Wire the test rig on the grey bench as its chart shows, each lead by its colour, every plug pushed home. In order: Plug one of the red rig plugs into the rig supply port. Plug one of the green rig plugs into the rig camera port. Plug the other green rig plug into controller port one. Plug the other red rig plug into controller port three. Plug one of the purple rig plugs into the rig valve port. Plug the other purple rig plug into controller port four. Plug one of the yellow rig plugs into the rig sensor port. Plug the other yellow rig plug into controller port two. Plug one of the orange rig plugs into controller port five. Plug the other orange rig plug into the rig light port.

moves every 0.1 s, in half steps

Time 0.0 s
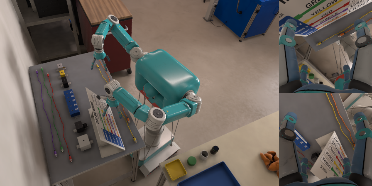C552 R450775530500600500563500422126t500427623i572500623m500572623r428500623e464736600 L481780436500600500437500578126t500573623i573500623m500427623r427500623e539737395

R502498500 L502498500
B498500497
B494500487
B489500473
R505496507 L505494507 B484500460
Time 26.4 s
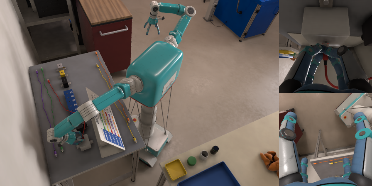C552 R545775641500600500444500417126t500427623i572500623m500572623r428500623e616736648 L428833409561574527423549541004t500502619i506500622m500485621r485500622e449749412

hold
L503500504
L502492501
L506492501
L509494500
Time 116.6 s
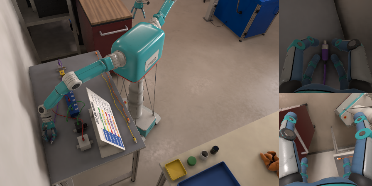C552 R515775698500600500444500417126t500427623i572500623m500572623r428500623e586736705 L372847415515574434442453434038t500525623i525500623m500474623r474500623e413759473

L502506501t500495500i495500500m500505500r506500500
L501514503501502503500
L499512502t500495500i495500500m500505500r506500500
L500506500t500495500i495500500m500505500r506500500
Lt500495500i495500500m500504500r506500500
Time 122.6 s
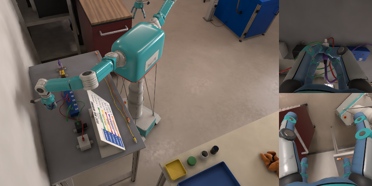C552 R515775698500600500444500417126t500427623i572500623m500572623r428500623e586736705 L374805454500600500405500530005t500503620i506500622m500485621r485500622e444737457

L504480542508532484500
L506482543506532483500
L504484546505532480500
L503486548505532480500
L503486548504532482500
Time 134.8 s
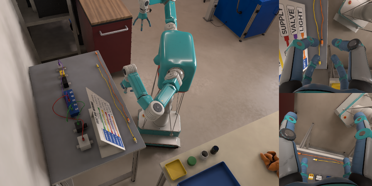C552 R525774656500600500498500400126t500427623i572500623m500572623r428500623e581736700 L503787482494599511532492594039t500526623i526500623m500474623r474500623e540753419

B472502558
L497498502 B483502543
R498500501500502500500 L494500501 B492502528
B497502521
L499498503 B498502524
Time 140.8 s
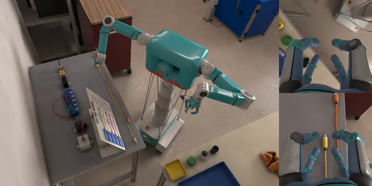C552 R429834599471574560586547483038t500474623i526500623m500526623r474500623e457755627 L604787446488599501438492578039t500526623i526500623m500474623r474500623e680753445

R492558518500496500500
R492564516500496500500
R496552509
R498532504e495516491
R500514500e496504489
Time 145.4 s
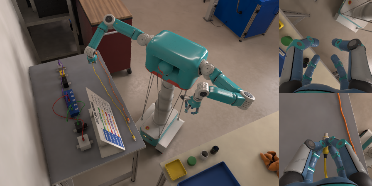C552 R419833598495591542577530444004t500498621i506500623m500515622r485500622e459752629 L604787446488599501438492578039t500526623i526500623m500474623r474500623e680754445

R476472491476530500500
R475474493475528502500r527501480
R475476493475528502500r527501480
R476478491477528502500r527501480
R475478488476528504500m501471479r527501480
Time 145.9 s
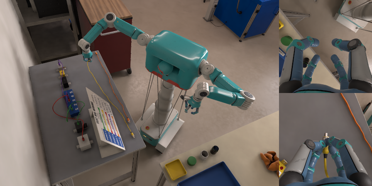C552 R412827594504598520559515420004t500498621i506500623m500515622r485500622e460749630 L604787446488599501438492578039t500526623i526500623m500474623r474500623e680754445

R475480488475528506500m501471479r527501480
R475484488477528507500m501471479r527501480
R473486487478528510500m501471479r527501480
R471486487478530510500m501471479r527501480
R472488485478528510500m501471479r527501480
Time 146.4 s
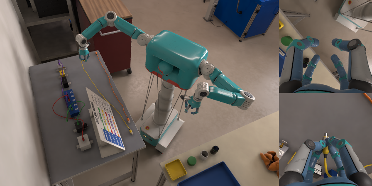C552 R405823590499600498535499406004t500498621i506500623m500515622r485500622e461747631 L604787446488599501438492578039t500526623i526500623m500474623r474500623e680754445

R472490485479528512500m501471479r527501480
R471494482478528514500m501471479r527501480
R469496481480528515500m501471479r527501480
R469496481480528515500m501471479r527501480
R469496481482528516500m501471479r527501480
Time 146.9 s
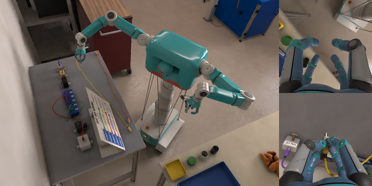C552 R396822585485597481510483402004t500498621i506500623m500515622r485500622e462746632 L604787446488599501438492578039t500526623i526500623m500474623r474500623e680754445

R469496481483528518500m501471479r527501480
R467498480483528518500m501471479r527501480
R467498480484528519500m501471479r527501480
R465500480484528519500m501471479r527501480
R464498477486528520500m501471479r527501480
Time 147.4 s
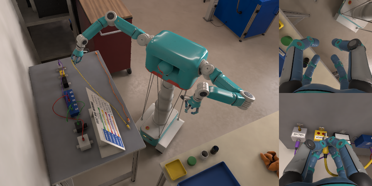C552 R386822579463589474489468406004t500498621i506500623m500515622r485500622e461747632 L604787446488599501438492578039t500526623i526500623m500474623r474500623e680754445

R461498475488528521500m501471479r527501480
R453498474487528523500m501471479r527501480
R443500471489528524500m501471479r527501480
R428500469490528522500m501471479r527501480
R418500468493526521500t500519485i469500472m501469477r529501479
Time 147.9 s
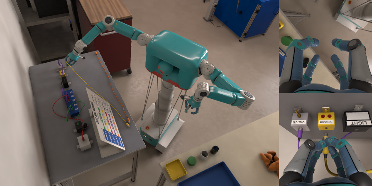C552 R371822571440577478473455415004t500498621i506500623m500515622r485500622e457756626 L604787446488599501438492578039t500526623i526500623m500474623r474500623e680754445

R426500474495518515500t500522482i466500467m500466473r533500474e475544444
R446500484498510510500t500524479i463500462m500464469r535500469
R469496495t500525477i462500459m500462466r537500466
Rt500523480i464500464m500464470r535500470
R499496502t500518486i470500474m500470479r528500479
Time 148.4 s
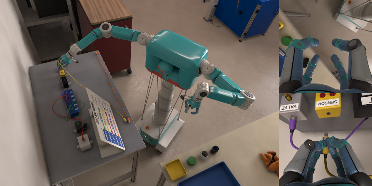C552 R359822567433572482469451419003t500498621i506500623m500515622r486500622e452763616 L604787446488599501438492578039t500526623i526500623m500474623r474500623e680753445

Rm500471480r528500480
hold
Rm500471479
hold
hold
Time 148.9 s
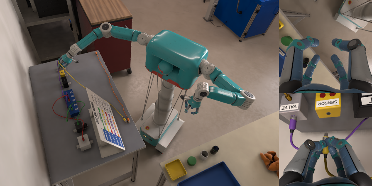C552 R359822567433572482469451419004t500498621i506500623m500515622r486500622e452763616 L604787446488599501438492578039t500526623i526500623m500474623r474500623e680753445

hold
R512514497504500495500
R520530494507500494500
R516536494507500494500
R505532498
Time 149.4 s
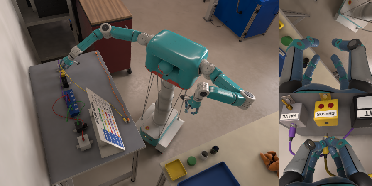C552 R361828566435575485468455417004t500498621i506500623m500515622r486500622e452765615 L604787446488599501438492578039t500526623i526500623m500474623r474500623e680753445

R502520501
R502510501
R502502501500500500500
hold
hold
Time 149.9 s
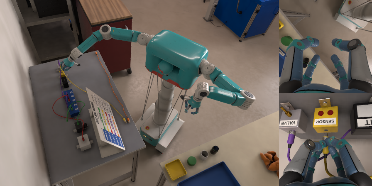C552 R362831566435575486467456417004t500498621i506500623m500515622r486500622e452767614 L604787446488599501438492578039t500526623i526500623m500474623r474500623e680753445

R500502500
R498506499499500502500
R500508500498500504500
R499506502
R501504503
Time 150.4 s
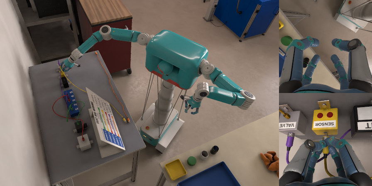C552 R361833566434574485468455417004t500498621i506500623m500515622r486500622e452768614 L604787446488599501438492578039t500526623i526500623m500474623r474500623e680753445

R501504503
R502504501
R500504500
hold
Rt500520483i467500469m500468475r531500475
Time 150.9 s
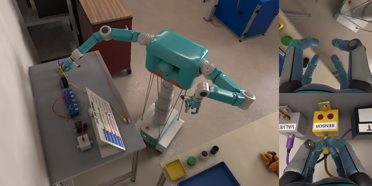C552 R361834566434574485468454417003t500499620i506500623m500515622r486500622e452769614 L604787446488599501438492578039t500526623i526500623m500474623r474500623e680753445

Rt500522481i464500465m500465471r534500471
Rt500525478i462500460m500462467r537500467
hold
R500504500500500500500
R500508500m500462466
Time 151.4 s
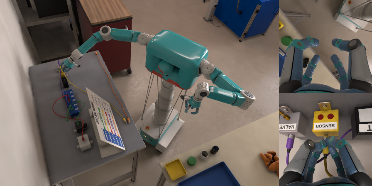C552 R361834566434573485468454417003t500499620i506500623m500515622r486500622e452769614 L604787446488599501438492578039t500526623i526500623m500474623r474500623e680753445

R500514500t500524478
R500518500500500500500
R500520500
R500522500
hold
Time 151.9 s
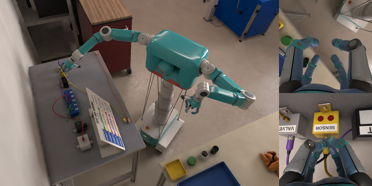C552 R361835567433572485468453417003t500499620i506500623m500516622r486500622e452770613 L605787446488599501438492578039t500526623i526500623m500474623r474500623e680753445

hold
R501514498
R501510498
R500508500
hold
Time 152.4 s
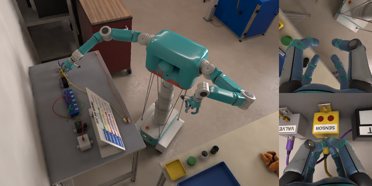C552 R361835567433573485468454417003t500499620i506500623m500516622r486500622e452770614 L604787446488599501438492578039t500526623i526500623m500474623r474500623e680753445

hold
R503506499503500499500
R503504499
R503504499
hold
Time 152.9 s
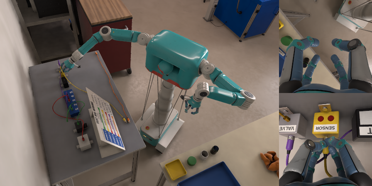C552 R361835567433573486468455417003t500499620i506500623m500516622r486500622e452770614 L604787446488599501438492578039t500526623i526500623m500474623r474500623e680753445

R503510499503500499500
R503514499
R503518499501500498500
R503522499
R503526499
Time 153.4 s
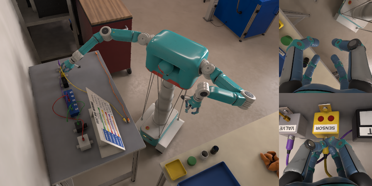C552 R361835567432572486469454417003t500499620i506500622m500516622r486500622e452770613 L605787446488599501438492578039t500526623i526500623m500474623r474500623e680753445

R503528499
hold
hold
R503512499
R503504499
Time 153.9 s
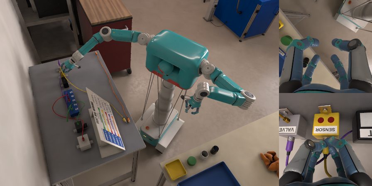C552 R361836567432572486469455417003t500499620i506500622m500516622r486500622e452771613 L604787446488599501438492578039t500526623i526500623m500474623r474500623e680753445

R503502499
hold
hold
R503498499500500500500t500520482i466500465m500465471r533500471
R501496498t500504494i483500485m500480487r519500487
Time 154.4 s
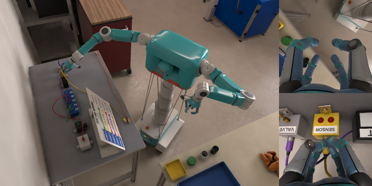C552 R361836566433573487468455416003t500499620i506500622m500516622r486500622e452770613 L604787446488599501438492578039t500526623i526500623m500474623r474500623e680753445

Rt500483502i509500499m500501499r497500499
R502496501t500479503i519500501m500510501r489500501
Rt500479504i518500502m500511501r488500501
R504492502m500511501r489500501
R516478503m500505501r495500501
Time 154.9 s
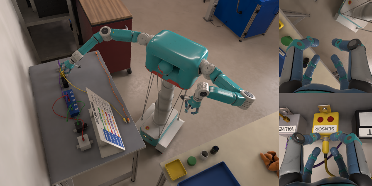C552 R361836566433573487468455416036t500476623i523500623m500525623r474500623e452770614 L604787446488599501438492578039t500526623i526500623m500474623r474500623e680753445

R530458507m500501500r499500500
R533428509498502499500m500499500r501500500
R530404507i501500500
R517392501500504496500m500499500r501500500
R508390497501508489500
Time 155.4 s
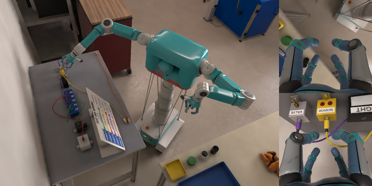C552 R368816568433573487466455417039t500474623i526500623m500526623r473500623e455757622 L604787446488599501438492578039t500526623i526500623m500474623r474500623e680753445

R516392490500510485500
R531398486501514483500
R556416475502516481500
R574438464501520478500
R587464459502520477500e497484483
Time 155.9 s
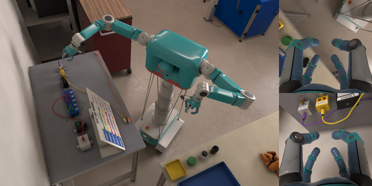C552 R380793562445584496449463422038t500474623i526500623m500526623r474500623e455749621 L604787446488599501438492578039t500526623i526500623m500474623r474500623e680753445

R595484456500520476500
R598498455498520477500
R600504456498520477500
R600504456498520477500
R599502453498518477500
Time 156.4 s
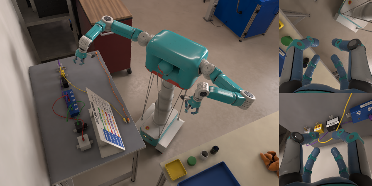C552 R407792551464593504429476434038t500474623i526500623m500526623r474500623e454748616 L604787446488599501438492578039t500526623i526500623m500474623r474500623e680753445

R599504453498518477500
R598504455495520478500
R597502457493520477500e493504472
R599504458493520477500e494502471
R600504456493520477500
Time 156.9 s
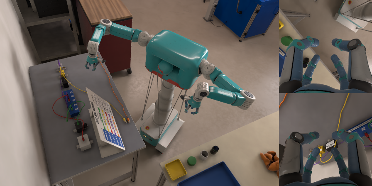C552 R433794539485599504415489448038t500474623i526500623m500526623r474500623e451750608 L604787446488599501438492578039t500526623i526500623m500474623r474500623e680753445

R598504455493518477500
R594504449492518479500
R590504443492518479500
R587504437490520478500
R581504430490520478500
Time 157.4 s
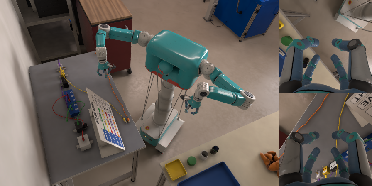C552 R459795524505600498407504464038t500474623i526500623m500526623r474500623e449755597 L604787446488599501438492578039t500526623i526500623m500474623r474500623e680753445

R572504421490518480500
R564504415489516482500
R557506410488516483500
R554506408488518483500e510520430
R551506405488516483500e515518430
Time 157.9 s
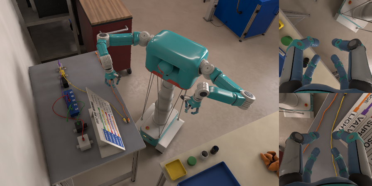C552 R476797500521597486404518478038t500474623i526500623m500526623r474500623e451761577 L604787446488599501438492578039t500526623i526500623m500474623r474500623e680753445

R551504405488516483500e519520431
R550506406487516485500e521522435
R549510408487518485500e524524438
R548522410485518484500e524530447
R545540417482520483500
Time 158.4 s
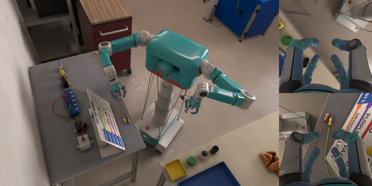C552 R490800474533590472405531490038t500474623i526500623m500526623r474500623e457767559 L604787446488599501438492578039t500526623i526500623m500474623r474500623e680753445

R537564434479520484500
R527582451479520484500
R516598474481520484500
R508602493482518487500
R503586503485514491500
